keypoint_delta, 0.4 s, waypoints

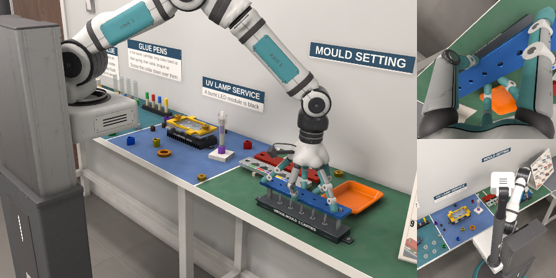R 259 553 1001, -3 100 -2, 72 4 70, 53, tips 0 -36 145, 106 -34 135, 17 29 145, -17 29 145, -110 -36 131. Base. Camera 633, 0 37 93, 100 -1 0

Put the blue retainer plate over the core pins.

R499508500511501509490500489t500531484i505498496m493476489r506475489l500500500 B500500500
